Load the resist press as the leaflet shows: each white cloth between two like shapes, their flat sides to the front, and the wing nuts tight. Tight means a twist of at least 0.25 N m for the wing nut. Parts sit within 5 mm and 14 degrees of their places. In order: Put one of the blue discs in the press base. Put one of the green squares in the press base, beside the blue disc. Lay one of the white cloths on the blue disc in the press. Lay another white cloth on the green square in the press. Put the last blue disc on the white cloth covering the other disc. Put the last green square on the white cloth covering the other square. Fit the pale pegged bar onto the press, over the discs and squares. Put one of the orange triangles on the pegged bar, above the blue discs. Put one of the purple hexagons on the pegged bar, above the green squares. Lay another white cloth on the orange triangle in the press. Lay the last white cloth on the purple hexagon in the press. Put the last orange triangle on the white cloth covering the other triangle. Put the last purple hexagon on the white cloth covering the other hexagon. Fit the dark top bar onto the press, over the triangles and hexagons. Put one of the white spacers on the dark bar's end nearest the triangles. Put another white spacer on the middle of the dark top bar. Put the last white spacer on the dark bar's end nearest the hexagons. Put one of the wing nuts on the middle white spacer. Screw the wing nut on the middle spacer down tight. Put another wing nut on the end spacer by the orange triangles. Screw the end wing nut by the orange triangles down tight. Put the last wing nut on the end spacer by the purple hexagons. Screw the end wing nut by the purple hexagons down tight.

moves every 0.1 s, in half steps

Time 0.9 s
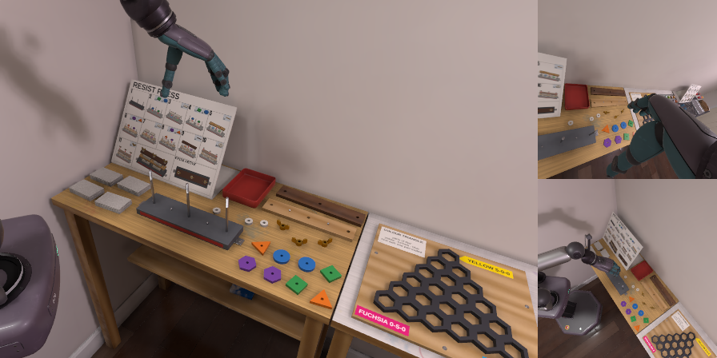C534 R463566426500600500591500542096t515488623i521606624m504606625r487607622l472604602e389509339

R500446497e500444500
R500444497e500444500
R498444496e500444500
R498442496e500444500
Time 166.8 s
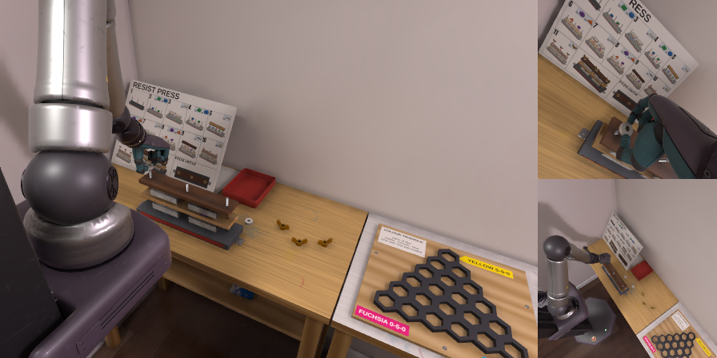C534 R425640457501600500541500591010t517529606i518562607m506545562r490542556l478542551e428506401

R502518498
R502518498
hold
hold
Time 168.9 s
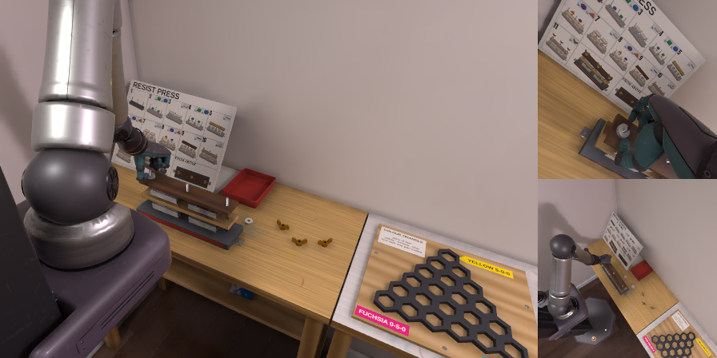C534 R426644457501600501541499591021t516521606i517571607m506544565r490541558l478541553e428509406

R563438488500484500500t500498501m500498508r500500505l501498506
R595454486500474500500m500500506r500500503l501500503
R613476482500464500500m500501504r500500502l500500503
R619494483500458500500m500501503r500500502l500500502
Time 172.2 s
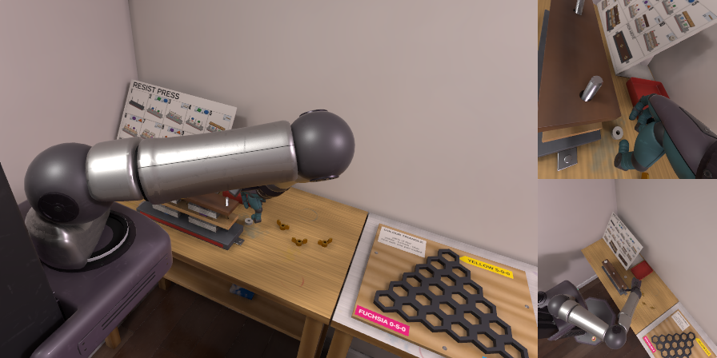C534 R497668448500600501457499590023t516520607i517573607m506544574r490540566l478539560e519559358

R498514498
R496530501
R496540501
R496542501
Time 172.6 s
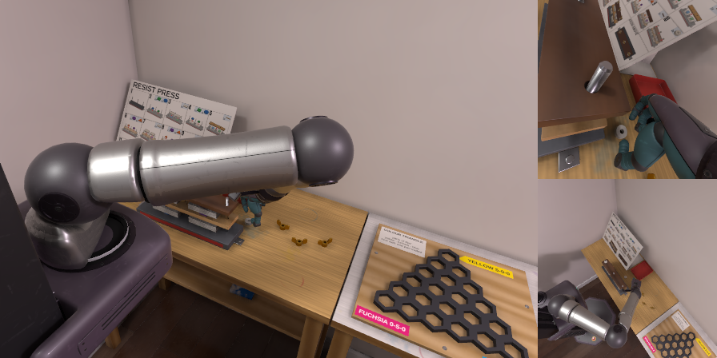C534 R496671448500600500457500590023t516520607i517573607m506544574r490540566l478539560e519562359

R498536500
R498526500
R498516498
hold
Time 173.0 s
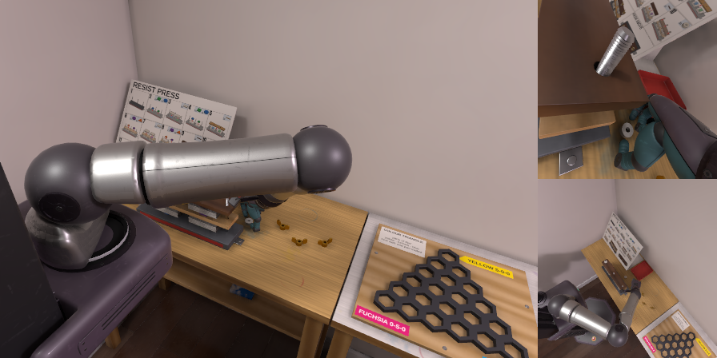C534 R496677449500600501457499590023t516520607i517573607m506544574r490540566l478539560e520566360

hold
hold
Rt501512500i501489501
R500500498
Rt501510500i501488501
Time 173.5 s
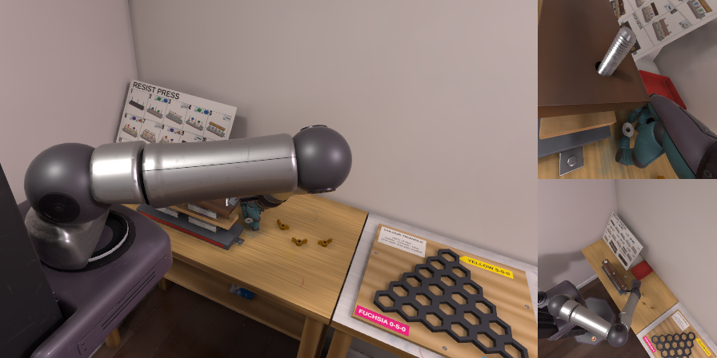C534 R496677449500600501457499590014t517526607i517567608m506544574r490540566l478539560e520566360

R500500498t500503500i500498500
Rt500494499i501499499
Rt500497498i501496498m500500497r500500497l501501498
Ri501496498
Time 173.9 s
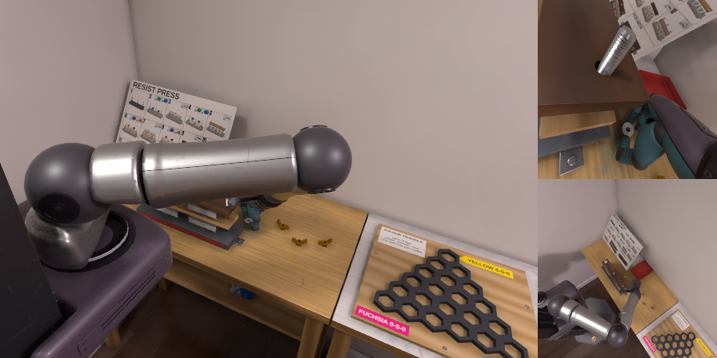C534 R496677449500600501457499590012t517526606i518562607m506544573r490540565l478539559e520566360

Rt500503499i500495499m500500497r500500497l501501497
R498496498t500504499m500500497r500500497
R498488498i500496499m500500497l500500498
R498478500t500503499i501495498m500500497r500500497l500500498
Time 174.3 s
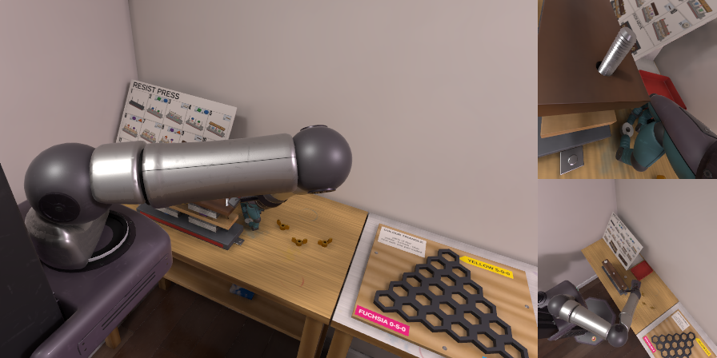C534 R496676448500600501457499590009t517528606i518562608m506544569r490540561l479540556e520566360

R500462500m500500497l500500498
R500452498m500500497r500501497l500501498
R500460498
Rm500500497r500501498l500501498
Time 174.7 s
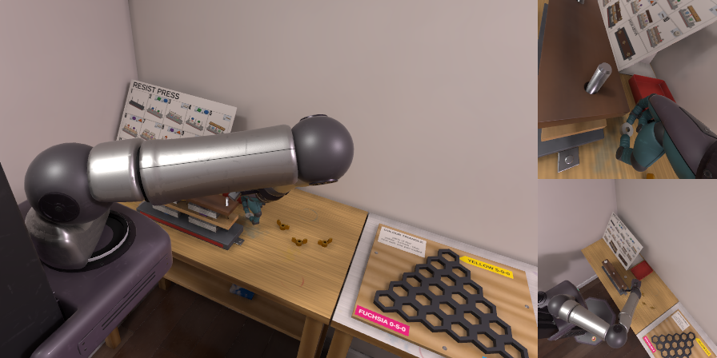C534 R497671448500600501457500590009t518529607i518562608m506544566r490541558l478541553e519561359

hold
hold
Rm500501499r500501499l500501499
hold
R498484498
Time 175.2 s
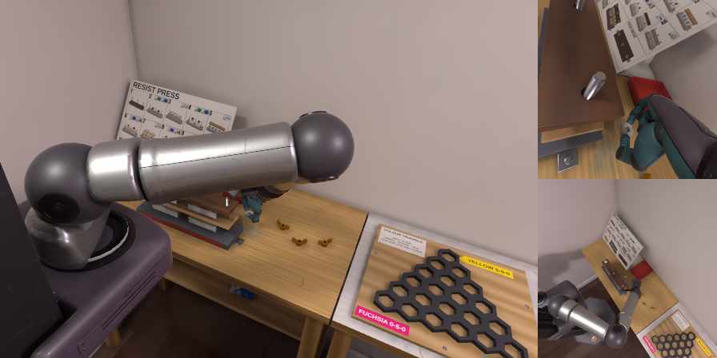C534 R496669449500600501457499590009t518529607i518562608m506544563r490542557l478542551e519560358

R498460498
R496426499
R493396497
R477380496500504500500
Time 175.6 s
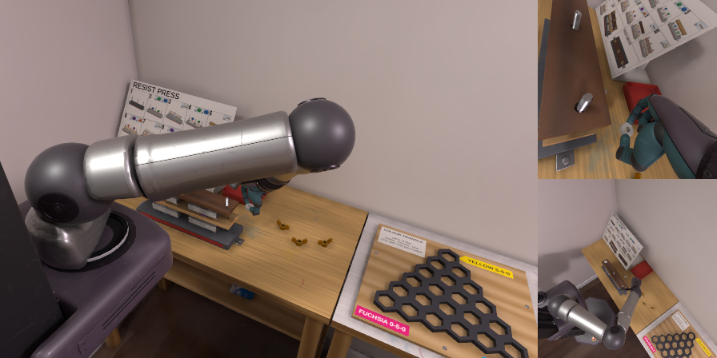C534 R496660449500600501457499590010t518529607i518562608m506545563r490542556l478542551e518553357

R454378495500512500500
R427396492500526500500
R408424489498544500500
R398452487498560502500
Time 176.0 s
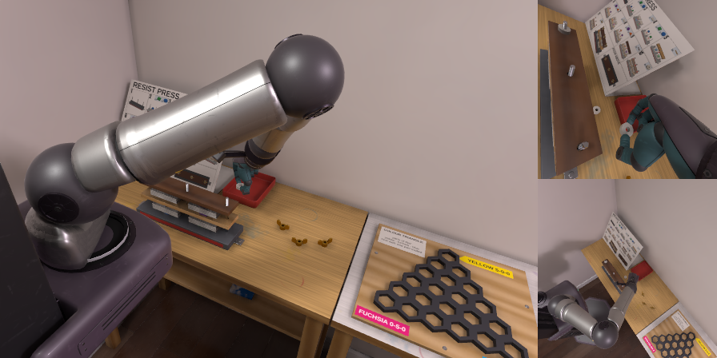C534 R487643448500600500468500595010t518529607i518562608m506545562r490542556l478542551e508531358

R396472488500568502500
R402480488502572500500e313372638
R408482489502572498500e314404622
R410484489502570498500e318432602
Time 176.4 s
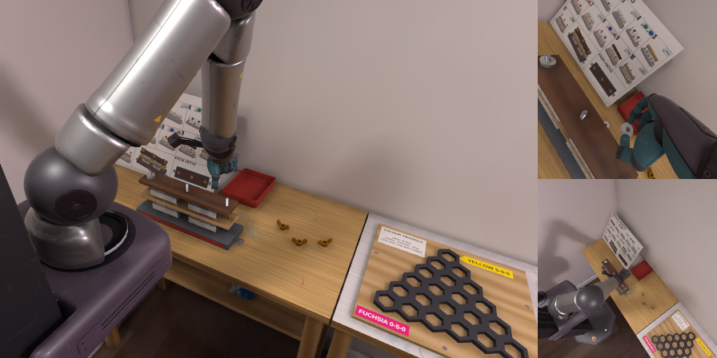C534 R472640446499600500500500600010t518529607i518562608m506545562r490542556l478542551e481509380

R408486485500566498500e325450583
R411492485500558498500e348468566
R428502487500542498500
R451508491500524498500
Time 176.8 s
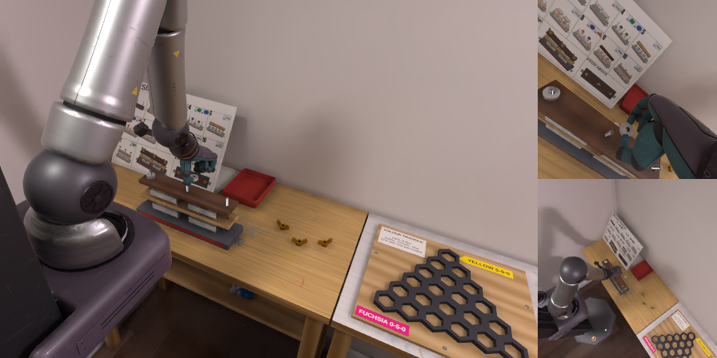C534 R457638445500600501537499593010t518529607i518562608m506545562r490542556l478542551e457503391

R476510492
hold
R497502496
hold
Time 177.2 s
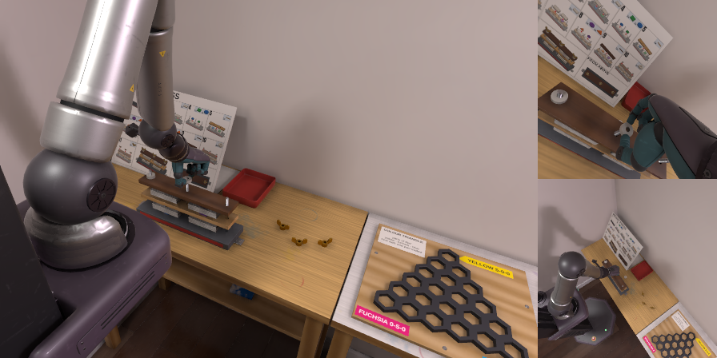C534 R454639444500600501542499591010t518529607i518562608m506545562r490542556l478542551e454504394

hold
R500506498
R500514498
R498518498t498502498i501494497r499501499
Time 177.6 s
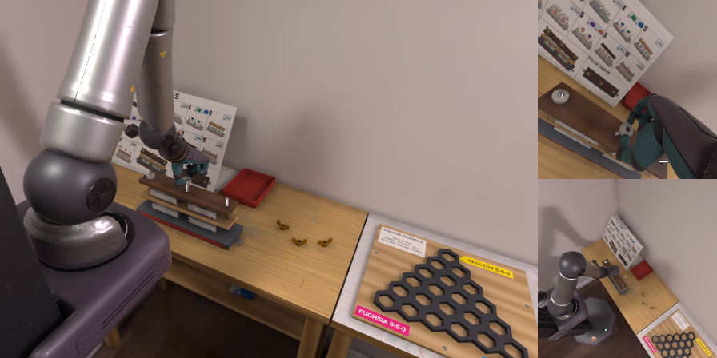C534 R453640444500600501541499591010t518529607i518562608m506545562r490542556l478542551e454504395

R500518498
R500512498
R500506498500502500500
hold
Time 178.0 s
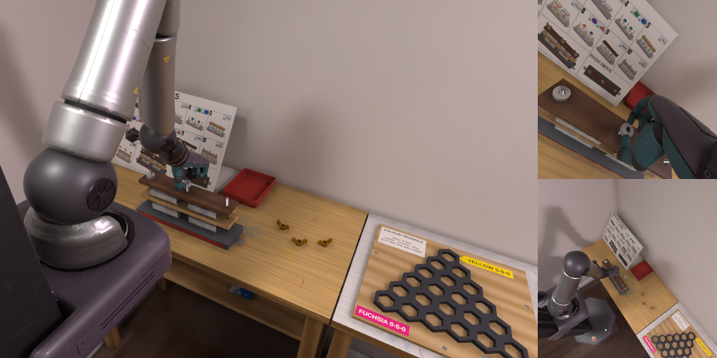C534 R453643444500600501541499591010t516529606i518562608m506545562r490543556l478542551e455506397

hold
hold
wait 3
R503500495
hold
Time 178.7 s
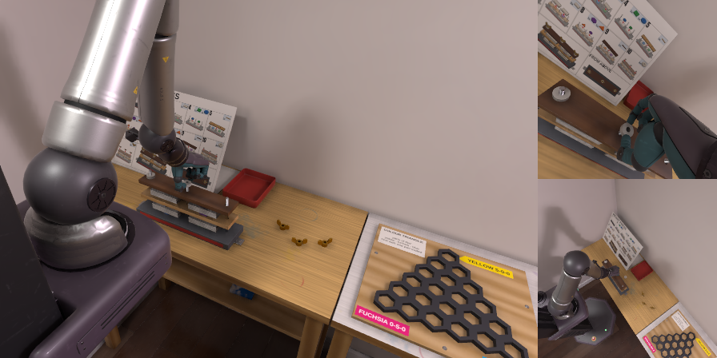C534 R453643444500600500542499591010t516529606i518562608m506545562r490543556l478542551e455506398

hold
hold
R502508498
R502518498
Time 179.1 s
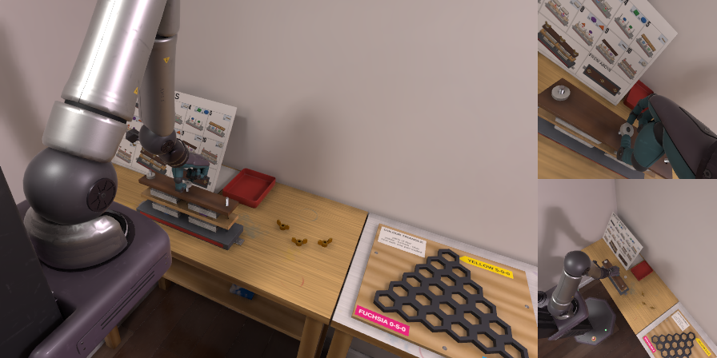C534 R453643444500600500542499591010t516529606i518562608m506545562r490543556l478542551e455506398

R502526498
R502526498
hold
hold
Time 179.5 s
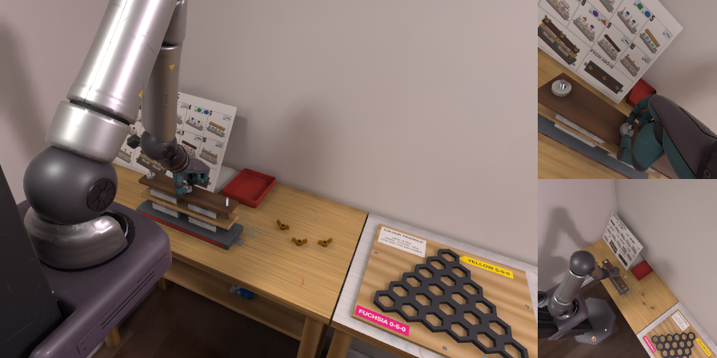C534 R454647444500600500542500591010t516529606i518562608m506545562r490543556l478542551e458510401

Rt500501499
hold
hold
Ri501497499
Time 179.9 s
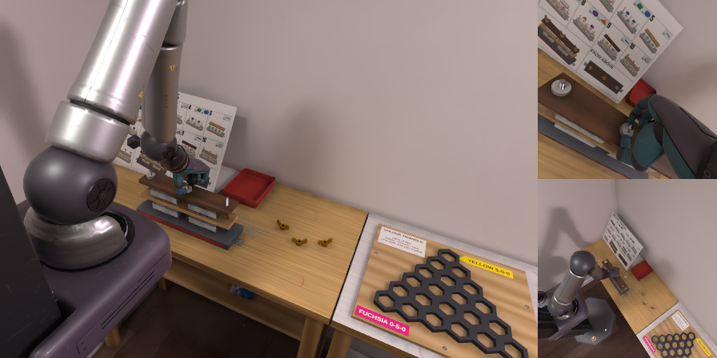C534 R454647444500600501542499591010t517528606i518561608m506545562r490543556l478542551e458510402

Rt500501500i500500501
Rt500498500i500502500
R500496498500498500500t499495501i499504500
R502482500500494500500t498493499i498512500m500499503r500499502l500499501
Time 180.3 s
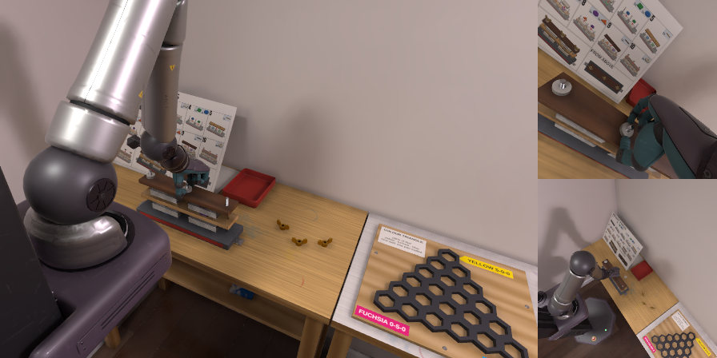C534 R454647444500600500542500591013t516526607i518563608m506545562r490543556l478542551e458510402

R504466501500486500500t499493500i498513500m500499507r500498506l501498504
R514466508500464500500t501497500i499507500m500498507r500498506l500499503
R523478514500440500500i500501499m500500506r501497504l501498505
R530492519500422500500i500498500m500500505r500500504l500500503
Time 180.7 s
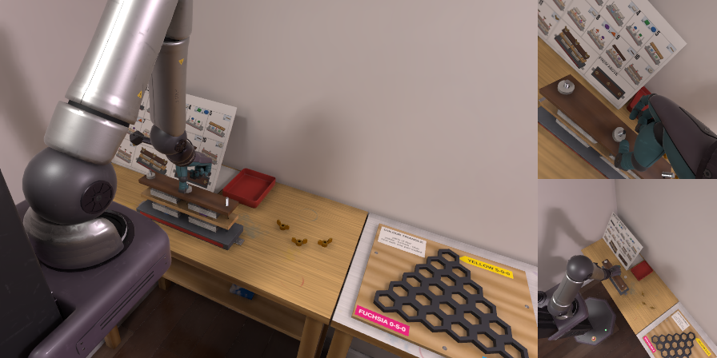C534 R455643446500600500522500598023t516520607i516574607m506543571r490539562l478540556e461507395

R532500518500412500500l500500502
R531502514500410500500r500501503l500500502
R529502515502410502500
R529502515502410502500
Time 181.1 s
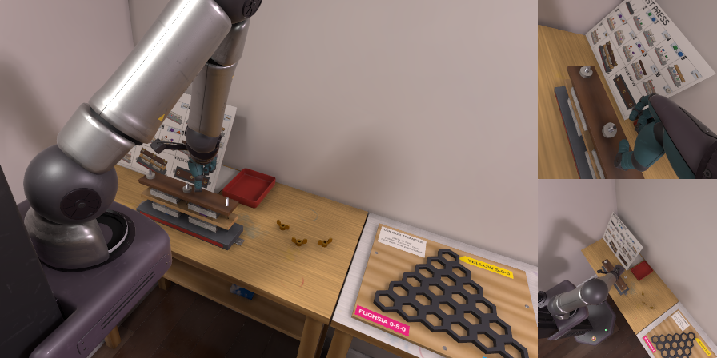C534 R459644449500600499473501596023t517521607i516573608m506543574r490540566l478540559e484514384

R532502516502410502500e683652383
R534500520504410499500l501499501e658672398
R534502520504410501500
R530508519502412502500
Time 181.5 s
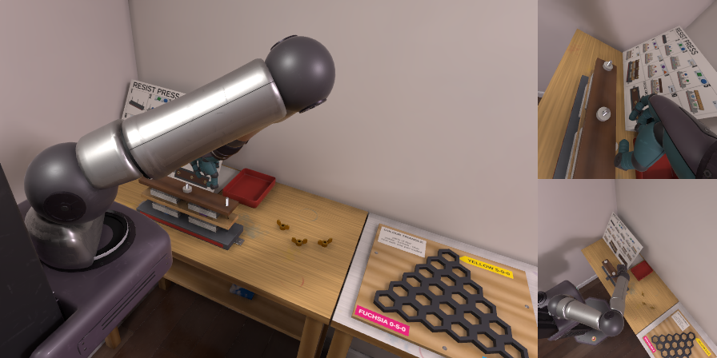C534 R463644451500600500435500576022t517521607i516573608m506543574r490540566l479539560e510538369

R528516517500412502500
R526528517500414502500
R526544517500422500500
R523574516500444500500
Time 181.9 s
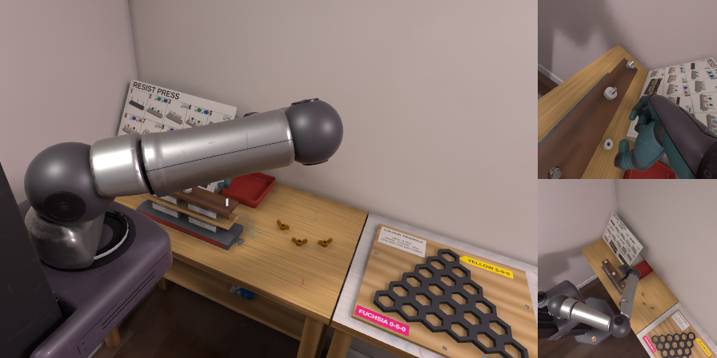C534 R469649455500600501406500534022t517521607i516573608m506543574r490540566l479539560e517559370

R519600513
R512608508
R507594503
R502562500
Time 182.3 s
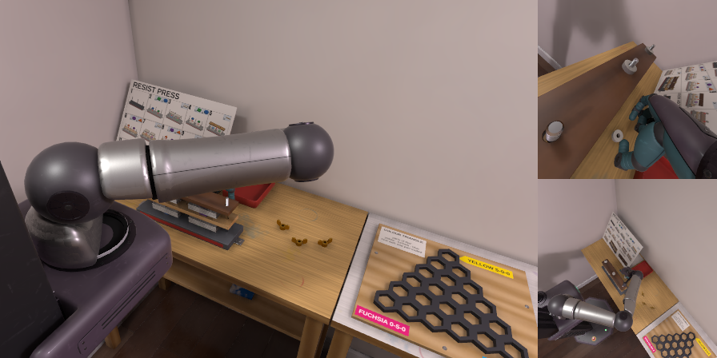C534 R471665456499600500403499526022t517521607i516573608m506543574r490540566l479539560e517572376

R500532498
hold
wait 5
R498498498
hold
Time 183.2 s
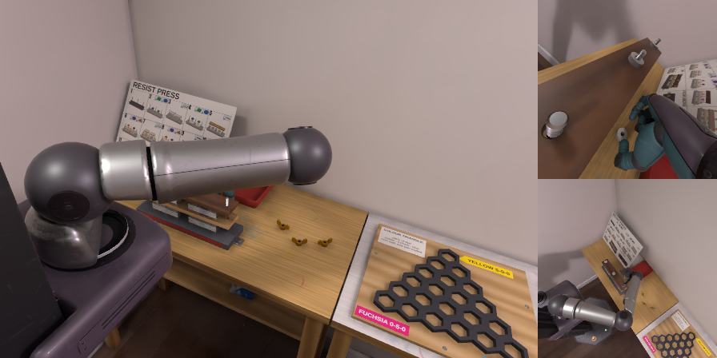C534 R471668456500600500403500526022t517521607i516573608m506543574r490540566l479539560e517574377

hold
R497512507
R496528513
R497540515
R496544513e493542518
